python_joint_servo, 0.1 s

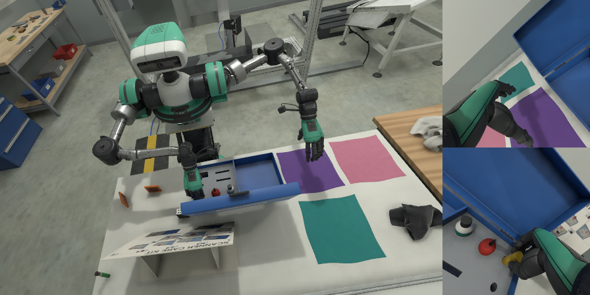R joints 88 22 -93 109 -135 86 -93, 463 39 948, 0 -3 -100, 100 4 0, 15, tips 15 31 124, 21 60 125, 4 62 125, -12 56 122, -28 58 110. L joints 62 113 -60 109 101 -48 -1, 401 518 1047, 0 0 -100, -100 0 0, 96, tips 15 12 123, 21 -106 124, 4 -106 125, -13 -107 122, -28 -104 102. Torso joints 281. Base. Camera 894 201 1781, -62 -4 -78, 12 98 -14
right.servo_j([1.536, 0.376, -1.624, 1.896, -2.355, 1.496, -1.624])
right.gripper.move(0.015)
right.move_thumb(0.015, 0.031, 0.124)
right.move_index(0.021, 0.060, 0.125)
right.move_middle(0.004, 0.062, 0.125)
right.move_ring(-0.012, 0.056, 0.122)
right.move_little(-0.028, 0.058, 0.110)
left.servo_j([1.087, 1.967, -1.046, 1.908, 1.771, -0.842, -0.011])
left.gripper.move(0.096)
left.move_thumb(0.015, 0.012, 0.123)
left.move_index(0.021, -0.106, 0.124)
left.move_middle(0.004, -0.106, 0.125)
left.move_ring(-0.013, -0.107, 0.122)
left.move_little(-0.028, -0.104, 0.102)
torso.move(0.281)
base.move(0.000, 0.000, 0.000)

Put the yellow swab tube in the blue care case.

right.servo_j([1.525, 0.375, -1.635, 1.890, -2.370, 1.485, -1.618])
right.gripper.move(0.001)
right.move_thumb(0.015, 0.037, 0.123)
right.move_index(0.020, 0.056, 0.124)
right.move_middle(0.005, 0.058, 0.124)
right.move_little(-0.028, 0.059, 0.110)
